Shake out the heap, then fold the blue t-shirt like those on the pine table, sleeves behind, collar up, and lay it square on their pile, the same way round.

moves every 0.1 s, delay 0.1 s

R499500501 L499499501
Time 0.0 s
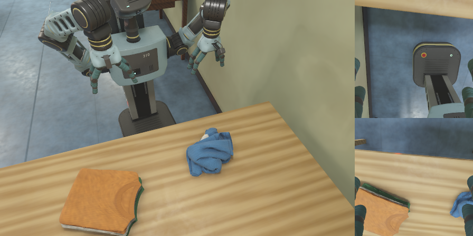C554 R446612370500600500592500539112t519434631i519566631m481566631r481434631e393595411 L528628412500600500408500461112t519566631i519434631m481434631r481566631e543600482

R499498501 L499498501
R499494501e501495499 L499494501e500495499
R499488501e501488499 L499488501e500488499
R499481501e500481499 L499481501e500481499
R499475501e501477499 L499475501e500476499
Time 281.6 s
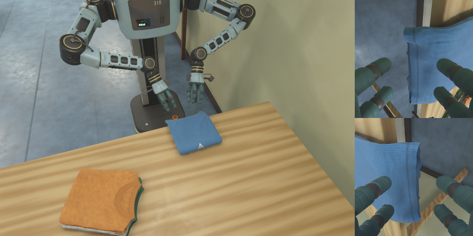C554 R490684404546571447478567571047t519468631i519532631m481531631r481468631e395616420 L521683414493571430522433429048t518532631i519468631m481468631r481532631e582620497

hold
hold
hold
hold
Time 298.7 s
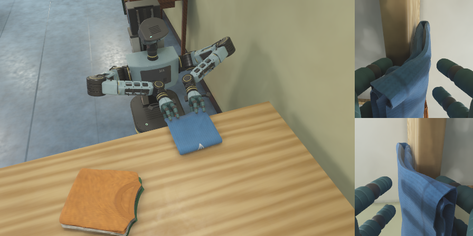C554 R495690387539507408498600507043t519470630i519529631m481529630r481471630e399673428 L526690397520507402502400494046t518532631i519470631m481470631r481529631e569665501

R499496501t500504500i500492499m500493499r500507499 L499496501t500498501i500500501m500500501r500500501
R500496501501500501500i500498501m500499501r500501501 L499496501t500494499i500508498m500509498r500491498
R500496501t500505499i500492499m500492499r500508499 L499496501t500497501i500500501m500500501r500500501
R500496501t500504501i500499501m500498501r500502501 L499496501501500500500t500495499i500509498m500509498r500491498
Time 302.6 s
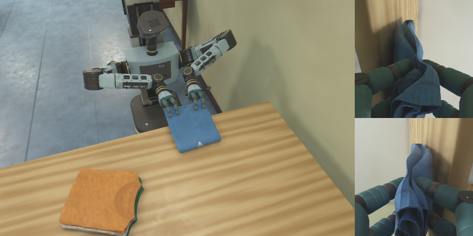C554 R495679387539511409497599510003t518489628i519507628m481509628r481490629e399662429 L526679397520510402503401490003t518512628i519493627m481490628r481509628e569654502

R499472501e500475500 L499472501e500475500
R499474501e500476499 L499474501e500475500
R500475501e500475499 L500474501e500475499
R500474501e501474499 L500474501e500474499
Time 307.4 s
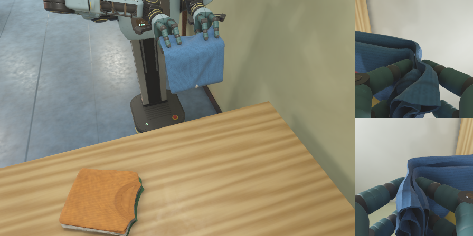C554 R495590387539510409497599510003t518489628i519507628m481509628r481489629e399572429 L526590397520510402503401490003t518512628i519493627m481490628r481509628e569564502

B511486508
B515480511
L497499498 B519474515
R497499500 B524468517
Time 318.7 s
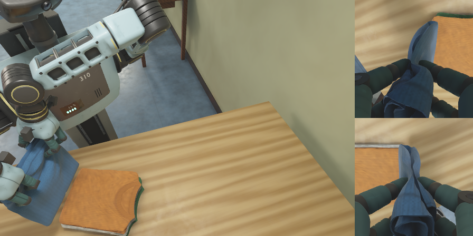C554 R404623283486599501401486510002t518491628i519509629m481511630r481492628e340590268 L407624315478596485597521491003t518510627i519491629m481490629r481508628e479560368

hold
R499502502500499500500 L499502503
R497505503 L497505503501500500500
R496509504 L496508504
R496510504 L496510504
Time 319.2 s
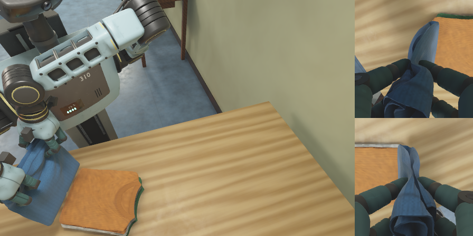C554 R403624283487599501401487509002t518491628i519509629m481511630r481492628e340591268 L406626315478597486597521491003t518510627i519491629m481490629r481508628e479560368

R497511503 L497511504
R498512503500500501500 L498512503
R499514503 L499513503500500501500
R499515502 L500515502500500502500
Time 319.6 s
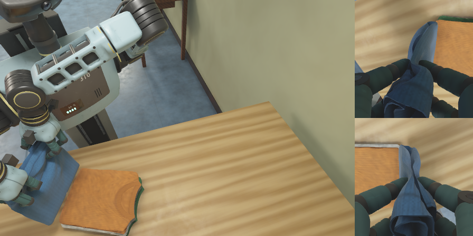C554 R402628284486599501401486509002t518491628i519509629m481511630r481492628e338593268 L405630316478597486597521491003t518510627i519491629m481490629r481508628e478560367

R500514502500500501500 L500514502
R500513501500500502500 L501513502500500503500
R503509501500500503500 L503510501500500503500
R505507501500499503500 L506507501501499504500
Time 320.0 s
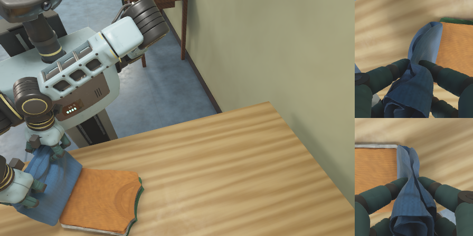C554 R402633284485599501402484509002t518491628i519509629m481511630r481492628e338594268 L405635316476596486597523491003t518510627i519491629m481490629r481508628e479562366

R510504501500499503500 L509504500501499505500
R514503500500499503500e517489495 L513503500501499505500
R519502500500499504500 L518503500500500505500
R522502500500499504500 L521502500500500505500
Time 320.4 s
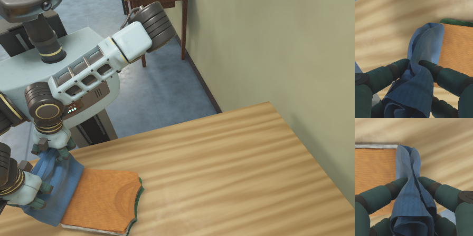C554 R406635283481598502402481508002t518491628i519509629m481511630r481492628e342593266 L408636315471595487596528492003t518509627i519491629m481490629r481508628e483564366

R523502500500500504500 L523502500500500505500
R524502499500500503500 L523502500501499505500
R522502499500500503500 L522503499501499505500
R521504499501499504500 L520504500501499505500
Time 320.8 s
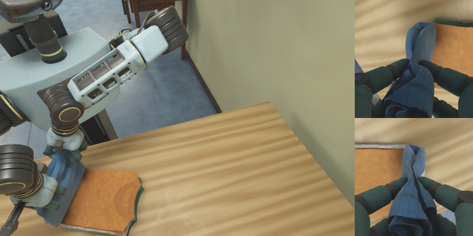C554 R413636283476597502403476508002t518491628i519509629m481511630r481492628e352588264 L416637315465593487594534492003t518509627i519491629m481490629r481508628e491567369

R520505500501499504500 L519505499500500505500
R520506500500499504500 L519506500500500506500
R520506500500499504500 L519506499501500506500t501481490
R519507499500499505500 L519507500501499506500
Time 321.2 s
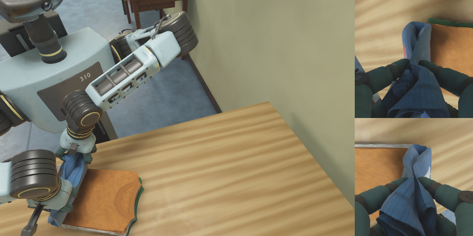C554 R420638282471596503405471507002t518491628i519509629m481512630r481492628e361586263 L422639314459590488591540493003t518509627i519491629m481490629r481508628e498572372

R519508499500500505500 L519508500501499506500
R518509499500500505500 L518509500501499506500
R518509500500500504500 L518509500501500507500
R517510500501499504500 L517509499500500506500i500532477
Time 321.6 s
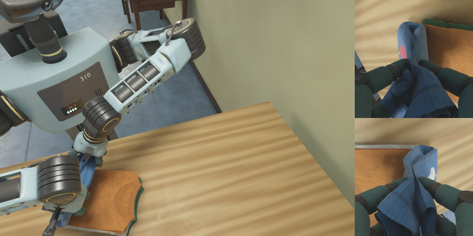C554 R427640281465594503407465507002t518491627i519509629m481512630r481492628e370586262 L429642314453587489588547494002t518509627i519491629m481490629r481508628e504577375

R517511500501499504500 L516510499500499506500
R516512499501499504500 L516512499501499505500
R516512499500499504500e524500504 L515513500501499506500
R515513499500499504500e523502504 L515513500501500505500
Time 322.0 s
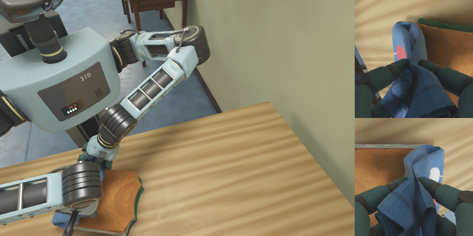C554 R432644281461592504408461506002t518491627i519509629m481512630r481492628e379587263 L433645313447584489585552494002t518509627i519491629m481490629r481508628e509584378

R515513500500500503500 L514513500500500505500
R514514500500500503500 L514514500501500505500
R513515500500500503500 L513514500501499505500
R512515499501499503500i500467477 L512515500501499505500
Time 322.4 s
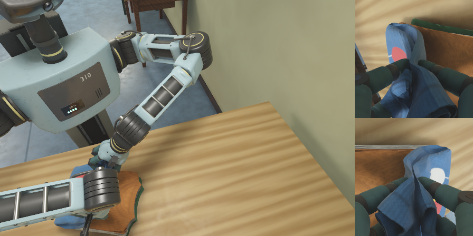C554 R437649281457590504410456505002t518491627i519509629m481512630r481492628e386588264 L438650313442581490582558495002t518509627i519491629m481490629r481508628e512590380

R511515499501499503500 L511515499500499504500
R510515500 L510515499500500504500
R509515500500500502500m500464475 L509515500501500503500
R508515500500500502500 L509515500501500503500
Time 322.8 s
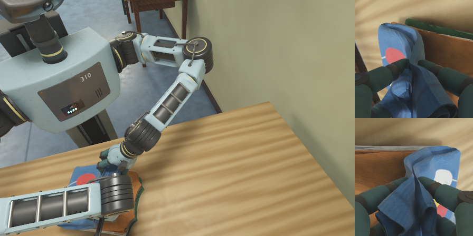C554 R442655280453588505412453504002t518491627i519509629m481512630r481492628e393591265 L443655312438577490578562496002t518509627i519491629m481490629r481508628e515595382

R508515500500500502500 L508515500
R508516500501499502500 L508515500501499503500
R508515500501499502500 L507514500
R507515500 L507514500501499503500
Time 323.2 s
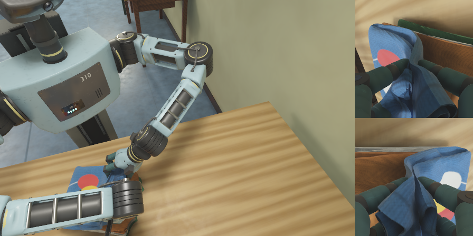C554 R445660280451587506413450504002t518491627i519509629m481512630r481492628e397594266 L446661312435576491576565497002t518509627i519491629m481490629r481508628e516600383

R507513500500500501500 L507513500500500502500
R507513500500500501500 L507512500500500502500
R507512500 L507511500
R506512500 L506511500
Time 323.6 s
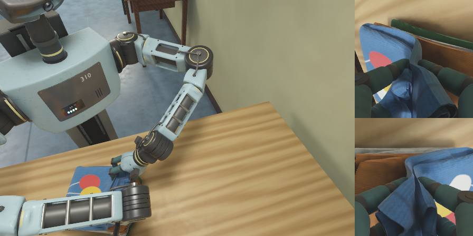C554 R447665279449586506414449503002t518491627i519509629m481512630r481492628e401597268 L448665312433574491574567497002t518509627i519491629m481490629r481508628e516604383

R506511500 L506511500
R505510500 L505510500501500500500
R505509500 L505509501
R504509500501500500500 L504508500
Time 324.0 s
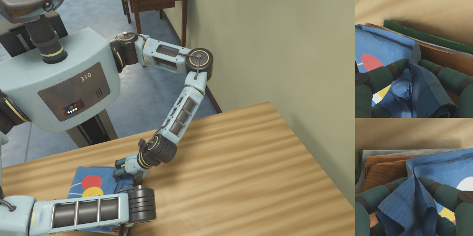C554 R449669279449586506414449503002t518491627i519509629m481512630r481492628e404600269 L450669311433574491574567498002t518509627i519491629m481490629r481508628e516606384

L503505500
hold
R500501501 L500501501
hold
hold
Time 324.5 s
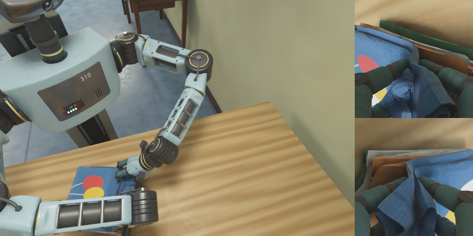C554 R450671279449586507414448503002t519491627i519509629m481512630r481492628e405601270 L451671311433574492574567498003t518509627i519491629m481490629r481508628e516607383

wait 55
R498499501t500518491i500469480m500467478r500528482 L498499501t500482491i500531479m500532478r500470480
R496498501t500517492i500471481m500468480r500527483 L497498501t500483491i500530480m500531479r500471481
R495497501t500512495i500478487m500475486r500520489 L496497501t500488495i500523487m500524487r500478488
R495497501t500500501i500495497m500492496r500503499 L496496501t500500501i500506497m500507497r500496498
R495497501t500492503i500508502m500505501r500491503 L495496501t500508504i500493502m500494502r500509503
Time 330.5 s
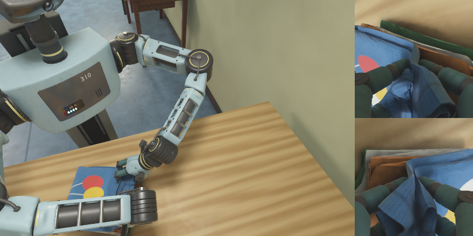C554 R450670279449586507414448503002t519491628i519509629m481512630r481492628e405601269 L451670311433574492574567498003t518509627i519491629m481490629r481508628e516607383

R495497501t500488503i500512502m500510501r500486503 L496496501t500512503i500488502m500489502r500513503
R495497501t500486502i500515502m500513501r500484503 L497497500t500512502i500486502m500488501r500514502
R497497501t500491501i500510501m500509501r500487502 L498497500t500507501i500491501m500491501
R500498500t500497500i500504500m500504500r500495500 L501498500t500501500i500497500m500497500r500503500
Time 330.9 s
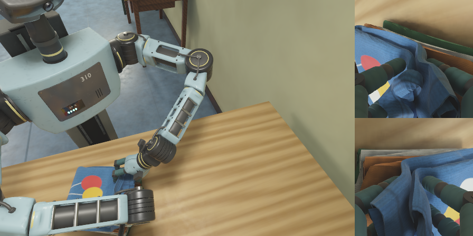C554 R448669279449586507414449503023t519480631i519519631m481519631r481481631e403600268 L450669311433574492574567498023t518520631i519482631m481481631r481519631e516606383

R503498500r500500499 L503499501r500499500
R507499500m500499500r500502500 L507499500i500502500m500502500
R510499500t500501500r500502500 L510499500t500495498i500507498m500507498r500494498
R511500500500500499500 L512499500t500493498i500510497m500511497r500490497
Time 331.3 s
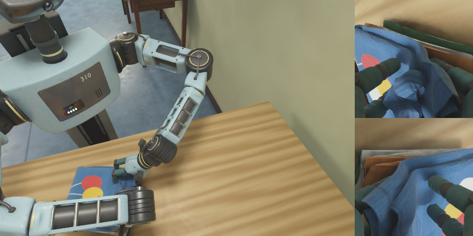C554 R449669279449586507414449503030t519477631i519523631m481523631r481476631e404600269 L451669311433574492574567498027t518522631i519478631m481478631r481522631e516606384

R512500500 L513500500i500508498m500508498r500492498
R512500500 L513500500t500498500i500503499m500503499r500497499
R512500500499500499500 L513500500i500500501m500500501r500500501
R512500500 L513499499i500499501m500498501r500502501
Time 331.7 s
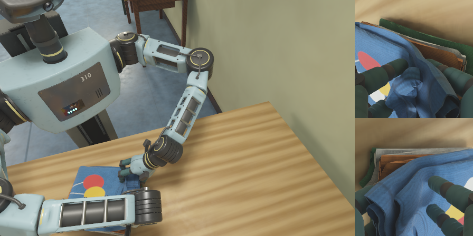C554 R454669279449586507414449503030t519477631i519523631m481522631r481477631e407601271 L455669311433574492574567498013t518515629i519486629m481487629r481514629e517607385

R512500500500500498500 L513500499t500501501i500498501
R513501500 L513501500m500498501r500502501
R513502499 L513502500
R513503499 L512503500i500499501
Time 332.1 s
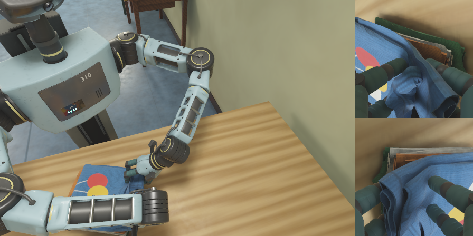C554 R458669279450587507413450503030t519477631i519523631m481522631r481477631e411602273 L460669311433574492574567498016t518517630i519484630m481485630r481516630e518607386

R512503499499500499500 L513503499
R512503500 L512503499
R512502500 L512502499
R512501500500500499500 L512502500
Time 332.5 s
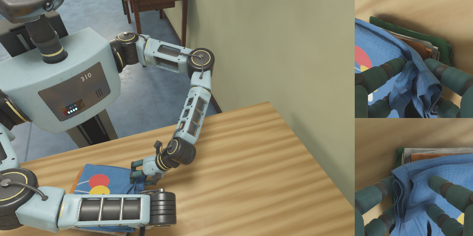C554 R462670278451587507413451503030t519477631i519523631m481522631r481477631e415604277 L464670310433574492574567498018t518517631i519483631m481484631r481517631e518608387

R512500500 L513501500
R512500499500500498500 L513500500
R512500499 L513499499
R512500499 L513499499
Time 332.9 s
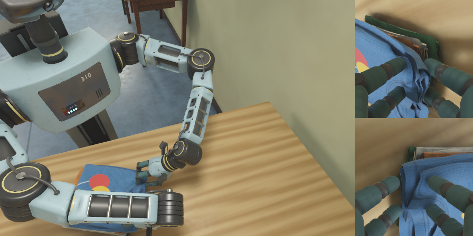C554 R467671278452587507413451503030t519477631i519523631m481522631r481477631e419606281 L469670310433574492574567498018t518517631i519483631m481484631r481517631e518609388

R512500499 L513499499m500499500
R512499500499499499500 L512500500
R511498500499499498500t500498500i500502500m500502500r500498500 L512498499r500501500
R507491501500500497500 L509491500500500499500t500501500i500498500m500498500r500502500
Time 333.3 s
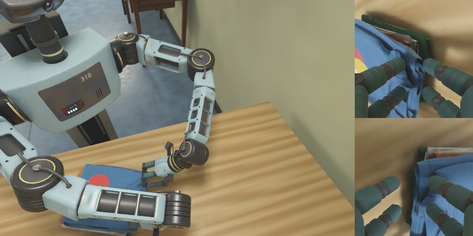C554 R472671277452588507412452503030t519477631i519523631m481522631r481477631e424608286 L474670310433574492574567498018t518517631i519483631m481483631r481517631e518609388

R502482500500500495500t500496500i500503500m500504500r500496500 L507481500500500497500t500505500i500495500m500495500r500505500
R498472500500500493500 L503471500500500496500t500508500i500492500m500493500r500507500
R495466500499500492500t500496500i500504500m500504500r500496500 L500465500500500495500i500494500
R493463501500500492500m500503500 L498462500500500494500t500506500i500494500m500494500r500506500
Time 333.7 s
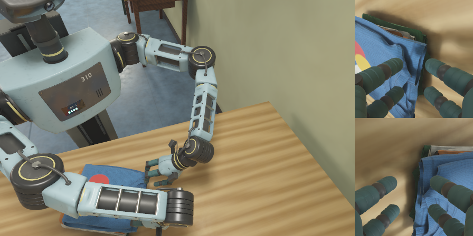C554 R475666277457590507410457503036t519474631i519525631m481525631r481474631e423605285 L477665309435575491576565498026t518521631i519479631m481479631r481521631e518607389

R492463501500500492500t500497500i500504500m500504500r500496500 L497462500500500494500t500505500i500494500m500494500r500506500
R492468501500500493500 L497467500500500495500
R493475501500500495500r500498500 L497474501
R495485501 L497484501500500498500
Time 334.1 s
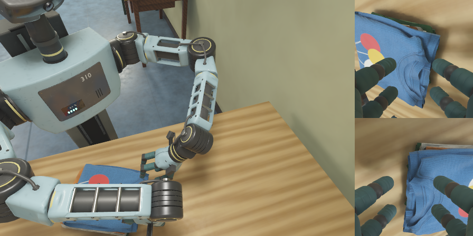C554 R473655277465593506407465503042t519471631i519529631m481529631r481471631e415596278 L477654309439579491579561498038t518527631i519473631m481473631r481527631e518599390

hold
hold
L499499500
hold
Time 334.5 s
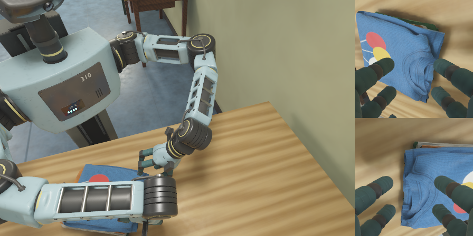C554 R472650277468595506405468503043t519470631i519530631m481530631r481470631e413594276 L477649309441581491581559498041t518529631i519471631m481472631r481529631e518597390

hold
hold
hold
R498500500 L498500500
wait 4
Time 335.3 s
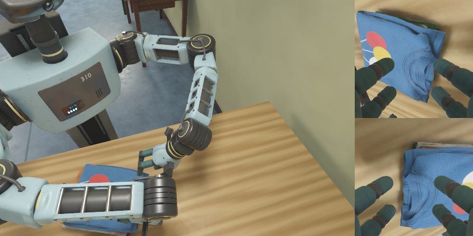C554 R472651277468594506406467503043t519470631i519530631m481530631r481470631e413594276 L476649309441580491581559498041t518529631i519471631m481472631r481529631e518597390

B498503500
B493511500
B487522500
B480533500
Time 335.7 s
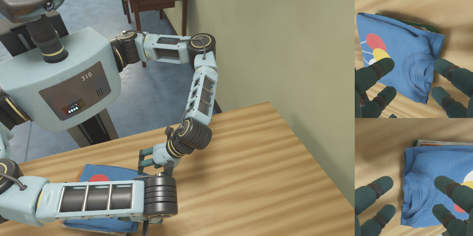C554 R472651278468594506405467503043t519470631i519530631m481530631r481470631e413594278 L477649310441581492581559498041t518529631i519471631m481472631r481529631e518597392

B474543500
B469550501
B467554501
B467554500
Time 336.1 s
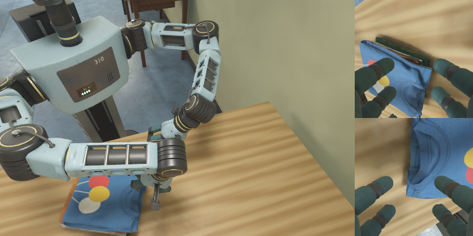C554 R478650302468594506405467503044t519470631i519530631m481530631r481470631e418594298 L483649334441580491581559498041t518529631i519471631m481472631r481529631e523597411

B468552500
B471548500
B475541500
B481532500
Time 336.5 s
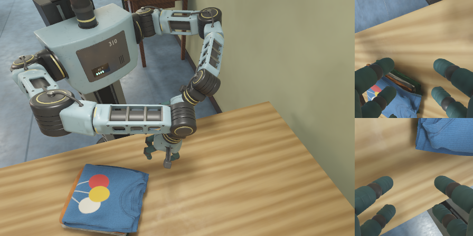C554 R484650327468594506406467503044t519470631i519530631m481530631r481470631e424594323 L489649359441580491581559498041t518529631i519471631m481472631r481529631e529597436

B487521501
B494509500
hold
R497500498
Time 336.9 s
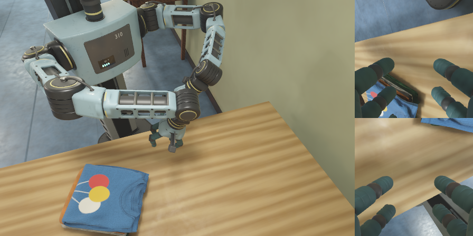C554 R486650335467594506406467503044t519470631i519530631m481530631r481470631e427594334 L491649367441580491581559498041t518529631i519471631m481472631r481529631e532597447

hold
hold
hold
hold
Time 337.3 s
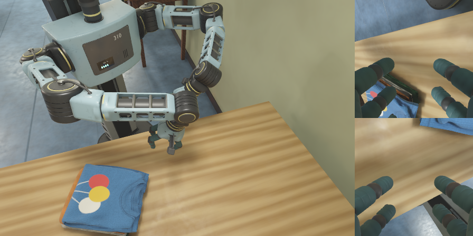C554 R486651334468594506405467503044t519470631i519530631m481530631r481470631e427594334 L491649366441580491581559498041t518529631i519471631m481472631r481529631e532597447

hold
hold
hold
hold
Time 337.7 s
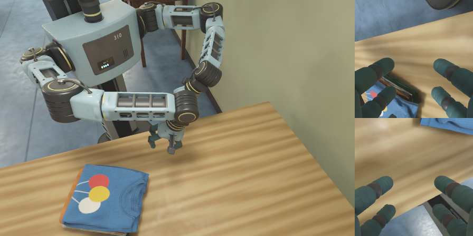C554 R486651335468594506406467503044t519470631i519530631m481530631r481470631e427594334 L491649366441580491581559498041t518529631i519471631m481472631r481529631e532597447

R494497494500500498500
R489495486499500496500
R484493478499501495500
R481492475499501494500
R479492473499501494500
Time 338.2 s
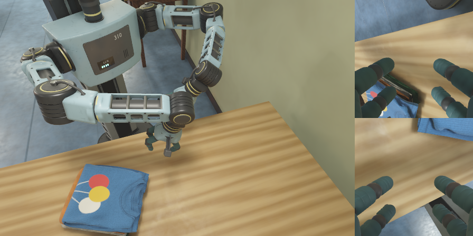C554 R484649331471596505404471503044t519470631i519530631m481530631r481470631e423593331 L491649367441580491581559498041t518529631i519471631m481472631r481529631e532597447

R477492473499500493500
R476492472499501492500
R474492472499501492500t500501500i500499500m500499500r500501500
R473494472498501492500
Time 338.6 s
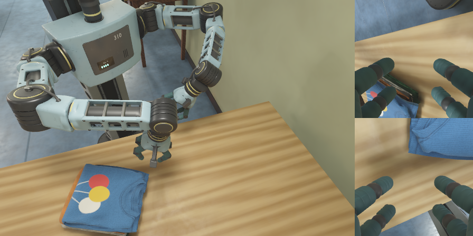C554 R477647321479598505402479504044t519470631i519530631m481530631r481470631e411591325 L491649367441580491581559498041t518529631i519471631m481472631r481529631e532597447

R471494473498501491500
R471495474498501491500
R469495475499501490500
R468496476499501490500
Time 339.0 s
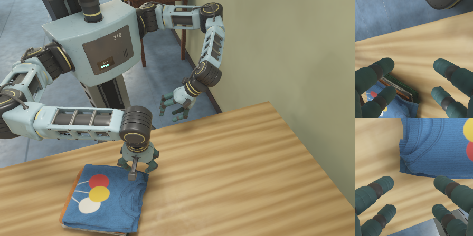C554 R469645313488599503401488506042t519471631i519529631m481529631r481471631e397591320 L491649366441580491581559498041t518529631i519471631m481472631r481529631e532597447

R467496477498501490500
R467497479498501490500
R467498480498501490500t500501500i500498500m500498500r500502500
R466499482498501490500i500499500m500499500r500501500e456507504
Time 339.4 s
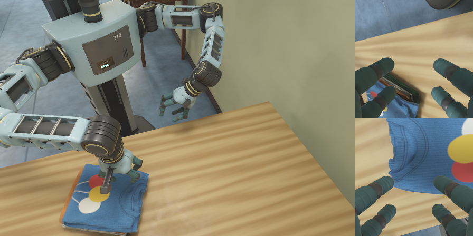C554 R457644303502600501400502507042t519471631i519529631m481529631r481471631e381593318 L490649366441580491581559498041t518529631i519471631m481472631r481529631e532597447

R466499483498501490500i500498500m500498500r500502500
R465500486498501489500i500499500m500499500r500501500
R465500488498500488500t500501500i500498500m500498500r500502500
R464502492499500486500i500499500m500499500r500501500
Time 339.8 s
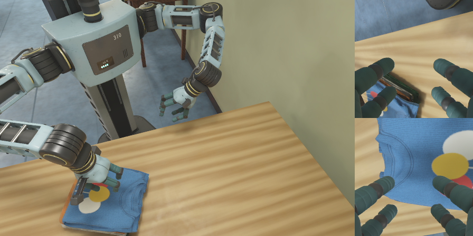C554 R446644297515599499401515508040t519472631i519528631m481528631r481472631e365596320 L490649366441580491581559498041t518529631i519471631m481472631r481529631e532597447

R464504496499500485500i500499500m500499500r500501500
R463507501499500484500t500505499i500494499m500493499r500507499
R463509505499500484500t500501500i500499500m500499500r500501500
R463511507499500485500t500504499i500494499m500494499r500506499
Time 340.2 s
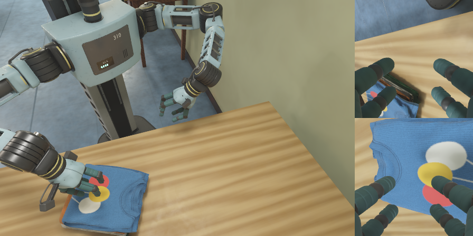C554 R435645294529596498405530508038t519473631i519527631m481527631r481473631e347603327 L490649366441580491581559498041t518529631i519471631m481472631r481529631e532597447

R464512508499500485500t500500501i500499500m500499500r500501500
R467513509499500486500t500501500i500501500m500501500r500499500
R469514508499500486500i500500501m500500501r500500501e469523540
R472515507499500487500t500501500i500501500m500501500r500499500e474520538
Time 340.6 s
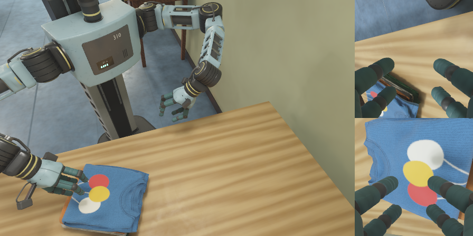C554 R422649296549587496413549507031t519476631i519523631m481523631r481477631e331611340 L490649366441580491581559498041t518529631i519471631m481472631r481529631e532597447

R475515505499500488500m500499500r500501500e480518534
R477517504499500489500t500504499i500494498m500494498r500506498
R479518503499500491500t500501500i500500501m500499500r500501500
R481520503499500492500t500504499i500494499m500494499r500506499
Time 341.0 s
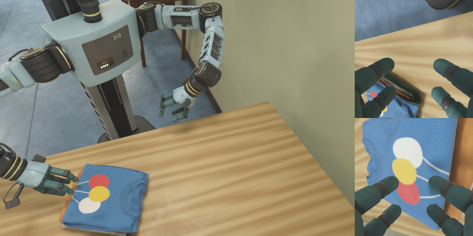C554 R413654298561579495421561506030t519477631i519523631m481522631r481478631e324617353 L490649366441580491581559498041t518529631i519471631m481472631r481529631e532597447

R483520503500500493500t500499501i500502501m500501501r500499501
R485519502500500493500t500503499i500496499m500496499r500504499
R488517502500500494500t500500501i500501501m500502501r500498501
R492512502
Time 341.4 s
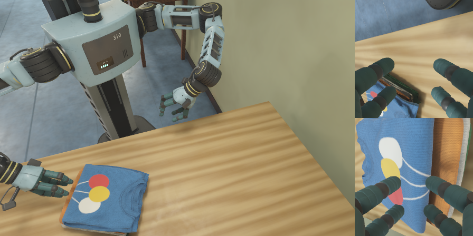C554 R407661298568573494427568506026t519479631i519520631m481519631r481481631e321620360 L490649366441580491581559498041t518529631i519471631m481472631r481529631e532597447

hold
Ri500501500
hold
hold
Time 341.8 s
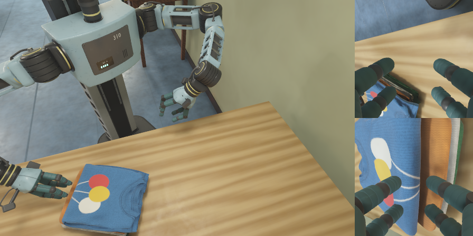C554 R405664298571571495430571506026t519479632i519521631m481521631r481479631e320621362 L490649366441580491581559498041t518529631i519471631m481472631r481529631e532597447

hold
hold
R501498502
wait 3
R502502501499500497500t500499500m500501500r500499500
R503504501499500495500i500501500e501508503
